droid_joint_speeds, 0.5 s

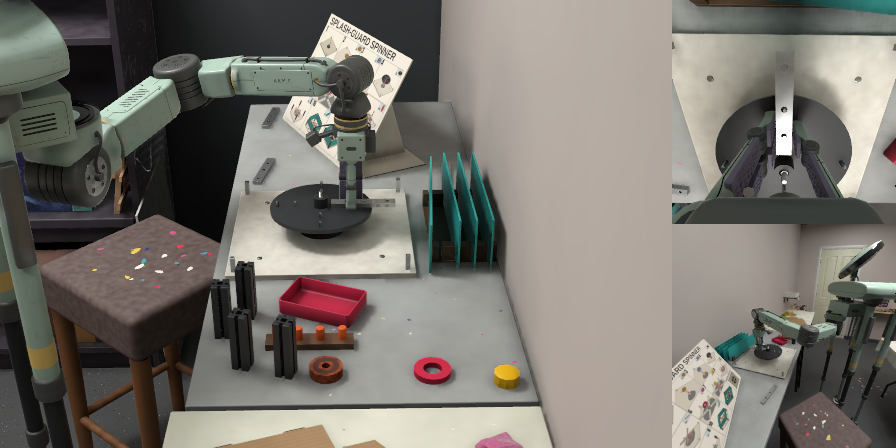R joints -41 96 82 96 -97 -98 -27, 743 -72 69, -1 0 -100, -50 -86 1, 19. Torso joints 617. Base. Camera -118 -1516 908, 44 77 -47, 86 -50 -2

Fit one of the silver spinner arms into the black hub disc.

[0.00, 0.00, 0.00, 0.00, 0.00, 0.00, 0.00, 0.75, 0.000, 0.000, 0.000, 0.000]
